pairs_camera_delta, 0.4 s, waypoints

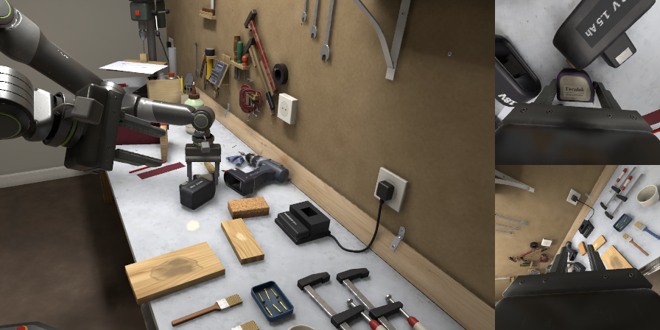R -145 -28 572, 67 21 71, -5 97 -24, 38. L -144 51 1202, -4 93 36, -99 0 -11, 73. Camera 608, 4 -89 -45

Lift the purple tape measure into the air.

R: position x=+0 y=+0 z=+0 | L: position x=-1 y=+0 z=+0 rotation rx=+0.0 ry=-0.4 rz=-0.3 grip=-7
